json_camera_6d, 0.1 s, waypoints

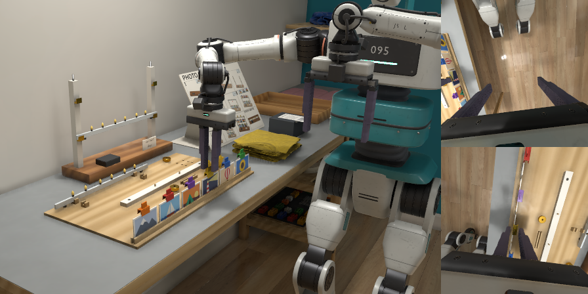R -30 52 1357, -3 95 32, -86 -19 47, 23. L 266 -37 1128, -3 95 31, 85 19 -49, 128. Base. Camera 574, 3 -95 -31
{"right": {"position": [-0.030, 0.052, 1.357], "rotation": [-0.508, 0.258, -0.822, -0.861, -0.186, 0.474], "gripper": 0.023}, "left": {"position": [0.266, -0.037, 1.128], "rotation": [0.529, -0.251, 0.811, 0.848, 0.192, -0.493], "gripper": 0.128}, "base": [0.000, 0.000, 0.000]}

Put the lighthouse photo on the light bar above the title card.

{"right": {"position": [-0.031, 0.054, 1.358], "rotation": [-0.515, 0.254, -0.819, -0.856, -0.188, 0.481], "gripper": 0.000}, "left": {"position": [0.266, -0.036, 1.127], "rotation": [0.529, -0.251, 0.811, 0.848, 0.192, -0.494], "gripper": 0.128}, "base": [0.000, 0.000, 0.000]}
